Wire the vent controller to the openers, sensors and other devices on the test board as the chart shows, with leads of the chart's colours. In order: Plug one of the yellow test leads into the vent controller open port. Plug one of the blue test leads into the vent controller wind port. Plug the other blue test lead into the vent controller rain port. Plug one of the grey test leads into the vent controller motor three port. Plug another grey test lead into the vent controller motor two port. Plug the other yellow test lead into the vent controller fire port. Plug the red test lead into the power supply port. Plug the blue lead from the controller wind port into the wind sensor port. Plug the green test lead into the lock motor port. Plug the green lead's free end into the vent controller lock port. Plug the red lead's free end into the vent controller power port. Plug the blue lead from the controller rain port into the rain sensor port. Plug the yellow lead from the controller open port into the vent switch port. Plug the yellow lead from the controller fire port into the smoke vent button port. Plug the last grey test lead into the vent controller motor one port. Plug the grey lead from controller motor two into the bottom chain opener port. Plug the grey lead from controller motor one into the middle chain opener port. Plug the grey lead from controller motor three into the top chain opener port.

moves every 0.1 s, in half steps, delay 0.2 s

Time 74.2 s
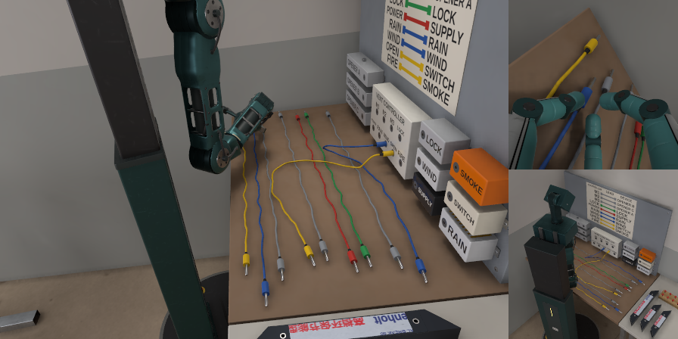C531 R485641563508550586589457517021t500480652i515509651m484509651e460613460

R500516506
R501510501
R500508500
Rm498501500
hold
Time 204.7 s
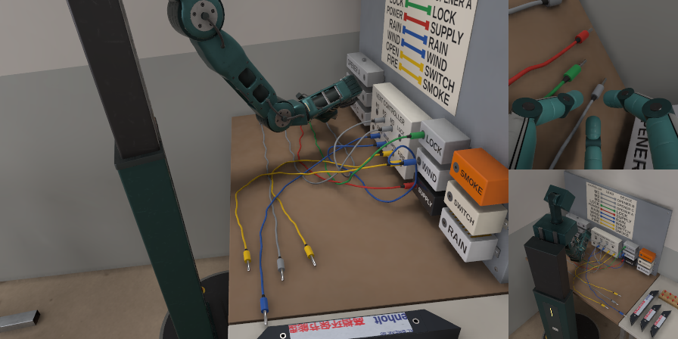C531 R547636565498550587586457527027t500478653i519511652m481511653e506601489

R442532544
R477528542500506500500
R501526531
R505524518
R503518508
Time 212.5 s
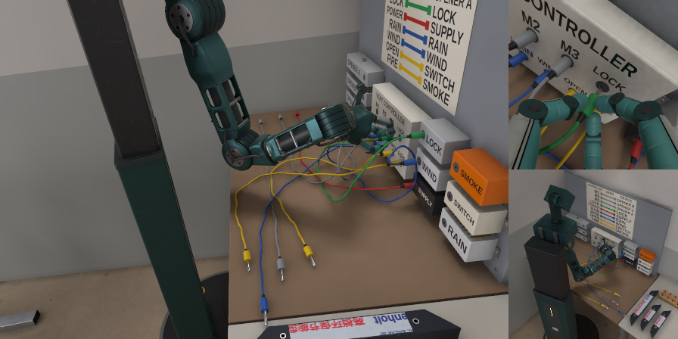C531 R576615466578555529529509405011t500484652i509505650m486508652e482612460

R511500500i498499499m509494495
R514500500t500509496i498499498m511493494
Rt500510495i496498497m513492493
Rt500512495i495497497m514491492
Rt500513493i494496496m516490490
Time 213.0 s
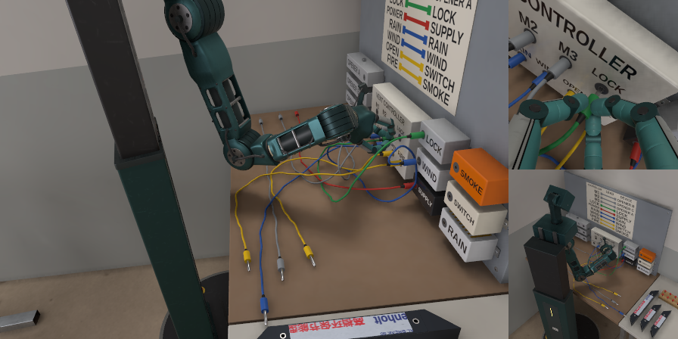C531 R577615466578555529529509405007t500485652i505503647m487508652e483611460

Rt500515493i492495495m518489489
R503500500t500512494i493496496m515491491
Rt500504499i498499499m505497498
Rt500499500i501501500m499500500
Rt500498500i502501501m499501500
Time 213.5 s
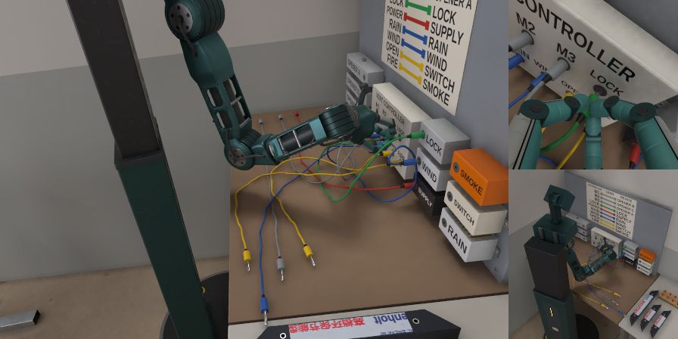C531 R578615466578555529529509405006t500486652i503502647m487507652e484611460

Rt500498500i503502501m498501500
Rt500498500i504502501m498501500
Rt500495500i507504502m496502500
Rt500495500i509505503m496502500
Rt500497500i509505503
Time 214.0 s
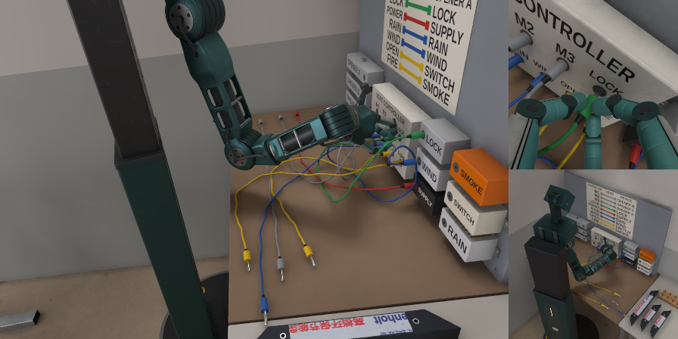C531 R578616466578555529529509405013t500482652i507504648m484509652e484611460

Ri507504503
R500500500501502499500i505503502
R497504503501506487500
R493508504501510476500i502501501
R489510506500514470500
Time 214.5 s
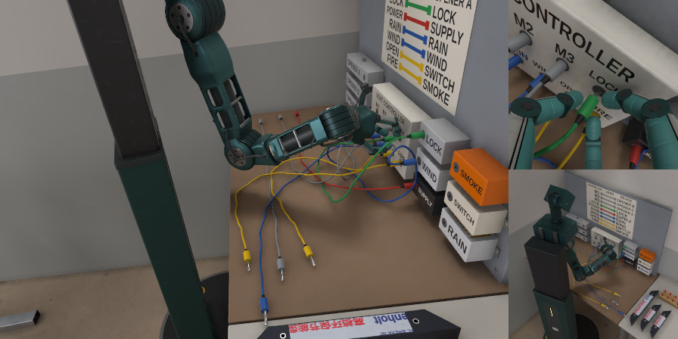C531 R579616466579554528528509404026t500478652i517510652m481511652e484611460

R489510506502514469500
R490510505503514467500
R492510503502514469500
R494506503
R499504501500504494500
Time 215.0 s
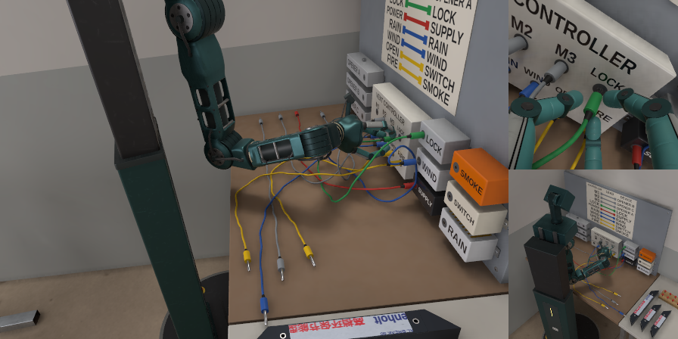C531 R577617467593530519518504402027t500478652i519511652m481511652e469613467

hold
R500500500500500500500t500502500i498499500m502499500
Rt500505500i496498500m504498500
R500500500
Rt500505500i496498500m504498500
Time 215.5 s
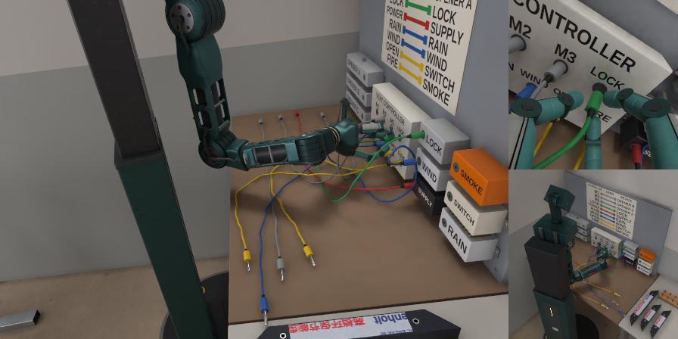C531 R576618467595525516516503401025t500479652i518510652m482511652e465614469

Rt500505500i496498500m504498500
Ri496498500m504498500
Rt500500501i496497500m504498500
Rt500499500i500500499m504497500
Rt500506498i494496497m506497497
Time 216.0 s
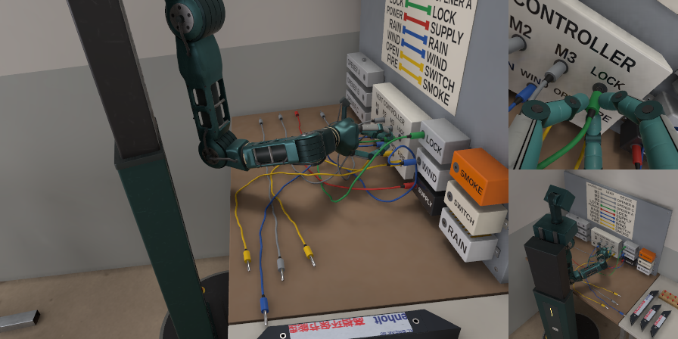C531 R576618467595525516516503401013t500485653i513508653m487507653e465614469

Rt500515492i484491490m515491490
Rt500517491i480488488m518490488
Ri481489488
R500500500
R508500500
R516500501
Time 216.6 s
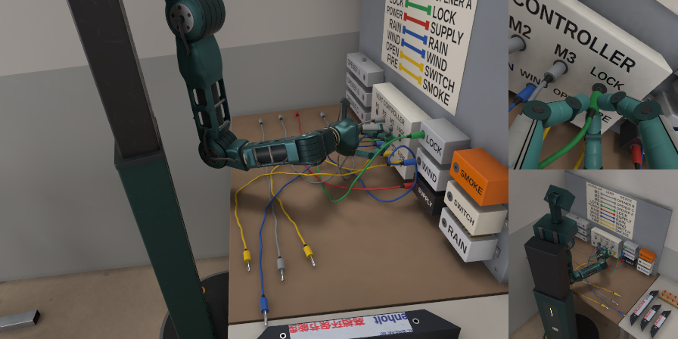C531 R576618467595525516516503401010t500487652i512507652m489506652e465614469

R521500501i481488488m518489488
R528500502t500518490i479487486m520488486
R534500502t500520489i477486484m522487484
R537502502t500520488i475486482m524486482
R530502500
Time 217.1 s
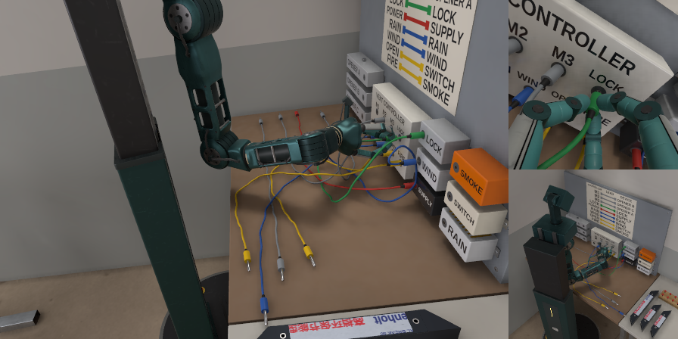C531 R578618467595525516516503401009t500487652i511507651m489506652e467614468

R518500501
R510500501
R503500500
R503500500
R503500500
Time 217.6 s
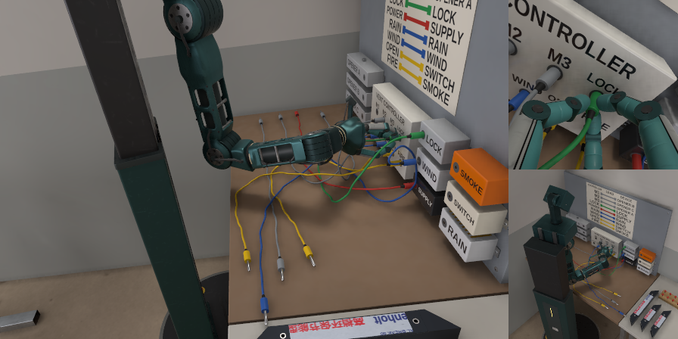C531 R580618467595525516516503401009t500487651i511506651m489506651e469613467

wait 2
Rt500510495i487492493m513493493
Rt500499500i499500500m501500500
Ri501500500m499500500
Rt500499500i501501500m499501500
Rt500499499i501501499m499501499
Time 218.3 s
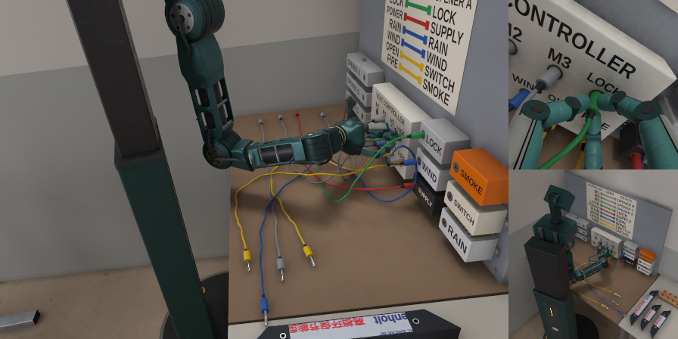C531 R580618467595525516516503401012t500485652i512507652m488507652e468613468

Rt500498500i502501500m498501500
Rt500494500i505503500m494503500
Ri506503501
Ri504502501
Rm498501501
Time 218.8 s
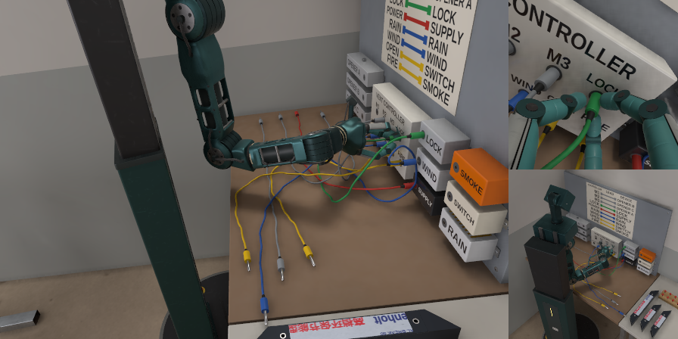C531 R581618467595525516516503401021t500481652i516509651m484509652e469613467

R497498500
R493496499
R486490495t500500501
R477482489
R467472483500504497500
R458466475497510494500
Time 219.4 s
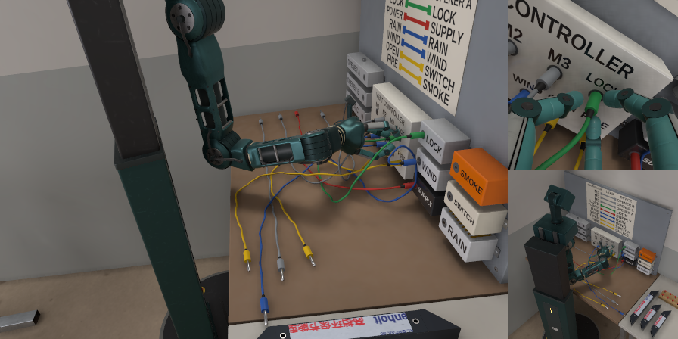C531 R579617467595525516516503401027t500478652i519511652m481511653e468614468

R451464482490510490500
R449462502481504488500
R459468530478492488500
R472478556477482489500
R486488574478474491500
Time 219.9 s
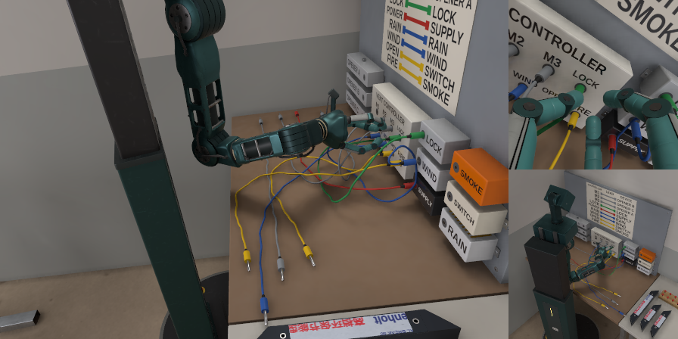C531 R568608463597520509511496401027t500479653i519511652m481511653e459613473

R490494581481470494500
R493498584483468495500
R494502585483466495500
R494504585486466495500
R493506587486464495500
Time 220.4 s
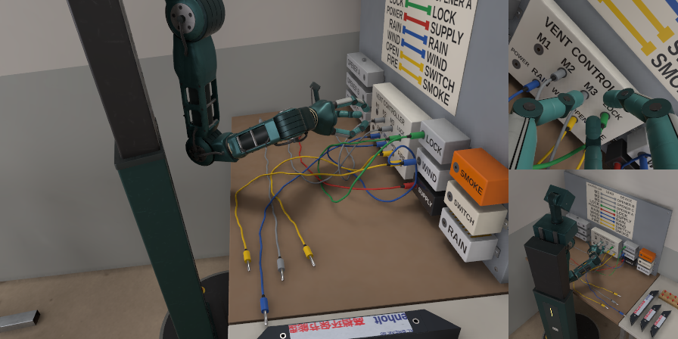C531 R563605482595516527531476408027t500479653i519511652m481511653e456613473

R492508585487464493500
R493510584487464493500
R493512584486466495500
R490512584486466495500
R490514584487464496500
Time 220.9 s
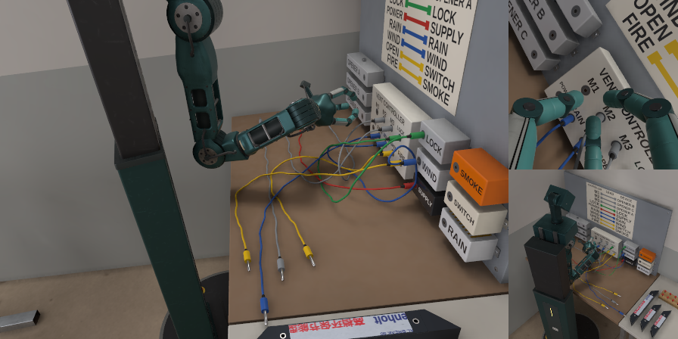C531 R561607505583516553555463425027t500479653i519511652m481511653e461613469

R489518585487464496500
R490520584487466496500
R487522584487466496500
R486524583487464496500
R484526581487464499500
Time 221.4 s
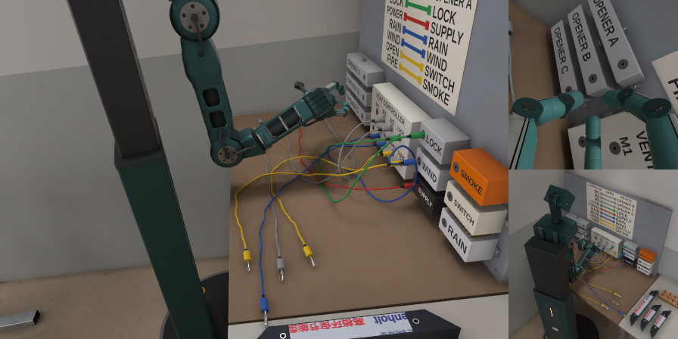C531 R558611528564521574572452450027t500479653i519511652m481511653e472613469

R483528580487466499500
R481530578486466500500
R477532577485466502500
R474534574485466502500
R470536570485466502500
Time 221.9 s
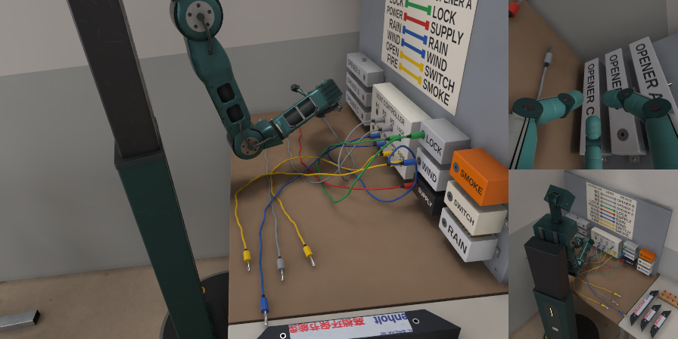C531 R553618550540529587582447481027t500479653i519511652m481511653e485611475

R467538565485466505500
R462538558485468508500
R461536551485470508500
R466536537488478508500
R478536515488488510500
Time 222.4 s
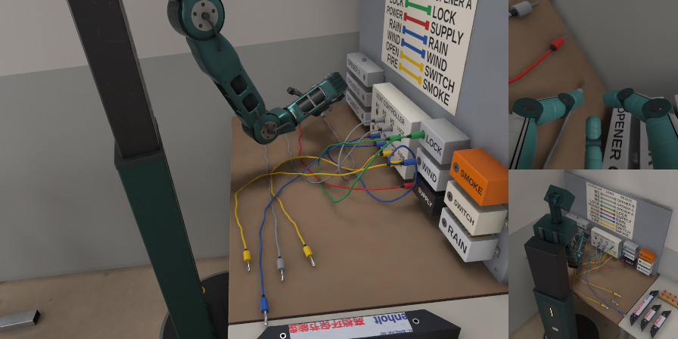C531 R544628568511542590585449513027t500479653i519511652m481511653e496606486

R489528500492496509500
R497514497
R499504499499500501500
R500500500
hold
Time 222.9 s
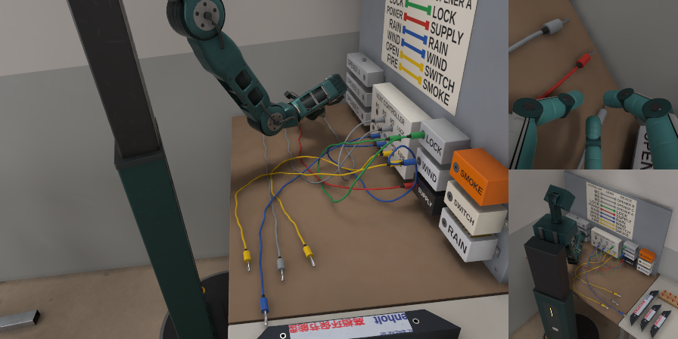C531 R538636572499550587586456526027t500479653i519511652m481511653e499604490

R492504514t500501500i499499500m501499500
R476508540500498500500
R462512561
R458514568499496501500
R465520563
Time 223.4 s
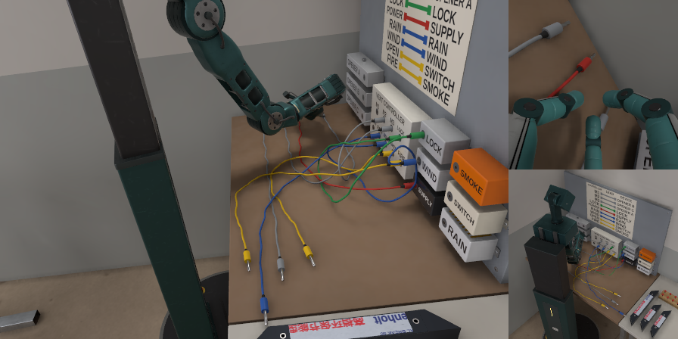C531 R536637576498550587586457527025t500479653i518511652m482510653e499603492

R482524554
R494526538
R499524524
R500520511
R500514503
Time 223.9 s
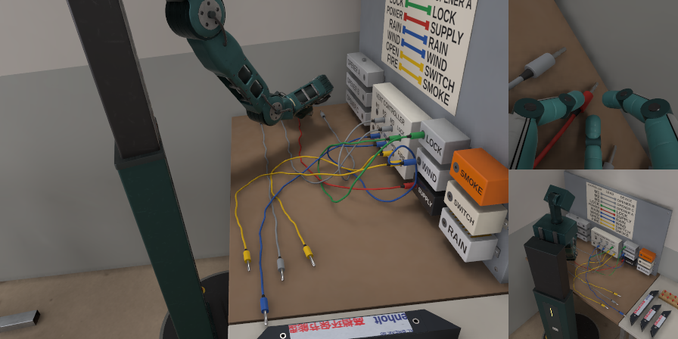C531 R529643591496550586586457529024t500479653i518510652m482510653e499600500

R500508500
hold
hold
Rt500499500
Rt500505500i496498500m504497500
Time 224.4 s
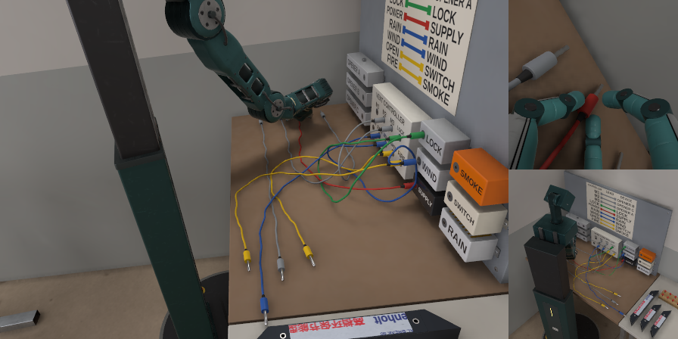C531 R529645592496550587586457529024t500480653i518510652m483510653e500599502

hold
Rt500505500i496498500m504497500
Rt500500499i496498500m500500499
Rt500504498i497498498m505497497
Rt500506497i495497497m507496496
hold
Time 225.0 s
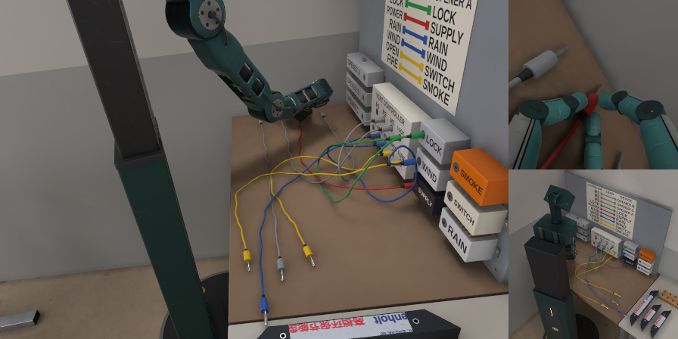C531 R529646592496550586586457529016t500483653i513507652m486508652e500599502

hold
R500490497t500505498
R501480496499502499500
R505472486497510494500t500504498i501501500m505497498
R506468476493518490500t500503499i502501501m504498499
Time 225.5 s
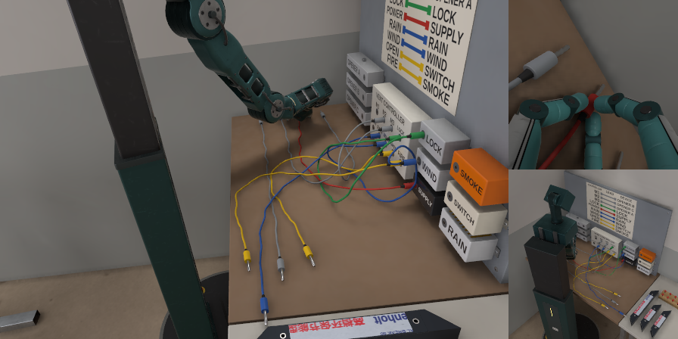C531 R529645592496550586586457529011t500484652i509505650m486508652e500599502

R509470464490526488500
R511472459490530488500
R513478454490532488500
R515482451488532486500
R517484450488532486500
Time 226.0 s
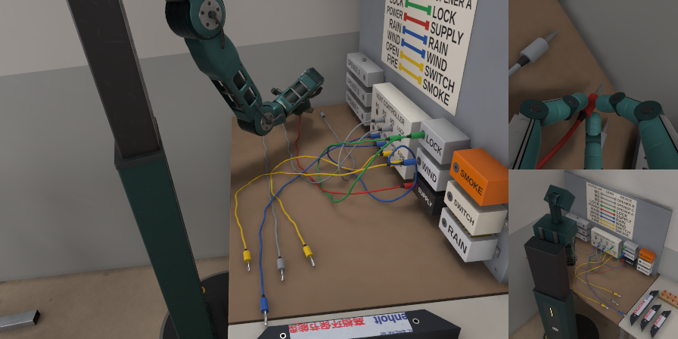C531 R532637583518556581586451515013t500484653i510506650m486508653e492605494

R519486447488532486500
R519490444488532486500
R519492444487532485500
R519492444487532485500
R522492444488532486500
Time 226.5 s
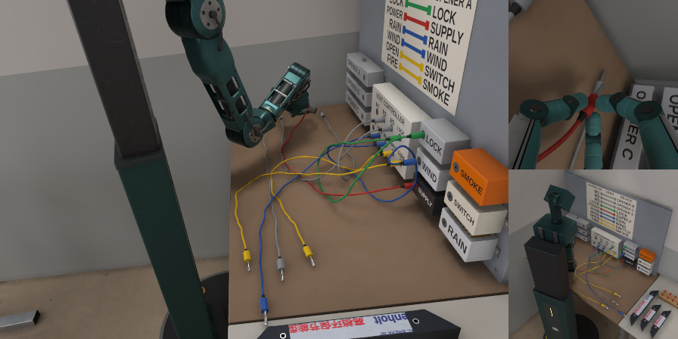C531 R538634569547560564581441497013t500484653i510506651m486508653e483610487

R523496443487532488500
R523496443487532485500
R523498443487532485500
R525498444488532486500
R526498442488532486500
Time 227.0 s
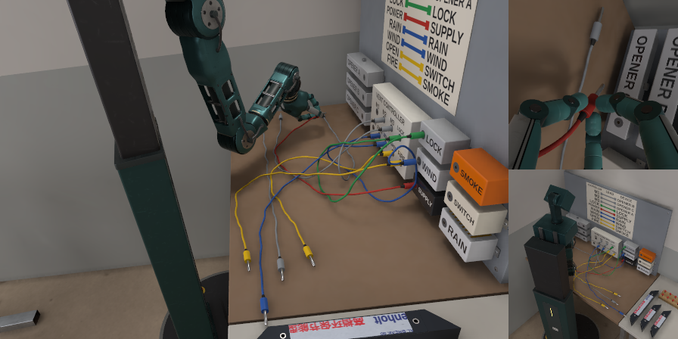C531 R544633553570559541569430482013t500484653i510506651m486508653e477612481

R528498444487532485500
R526500445485532486500
R528502447487532488500
R529502445488532486500
R531502447487530485500
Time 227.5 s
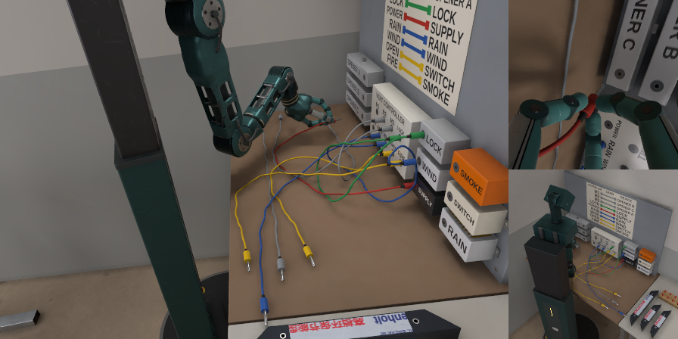C531 R552632538584553512554420473013t500484653i510506651m486508653e474612479

R532502451487530485500
R534502455488532486500
R535502459488532486500
R536502465488528489500
R533500476493518493500
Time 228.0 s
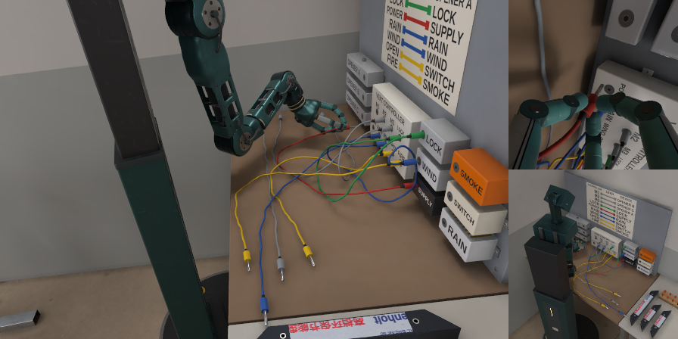C531 R561632524589541482535411470013t500484653i510506651m486508653e475612480

R526500486
R517500494
hold
hold
R500500500
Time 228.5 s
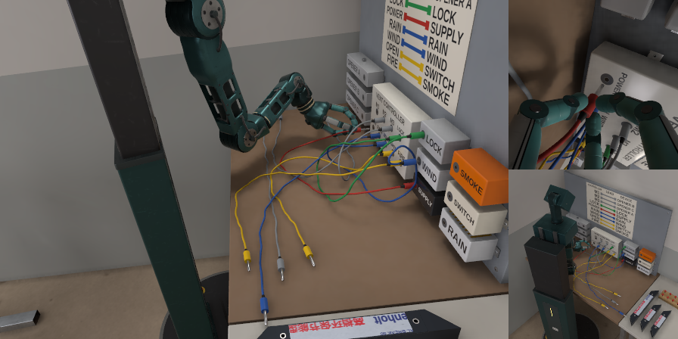C531 R567632519588536470527408471013t500484653i510506651m486508653e479611483

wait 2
R504500501500498497500
R511500502
R516500501
R518498501
R520500502
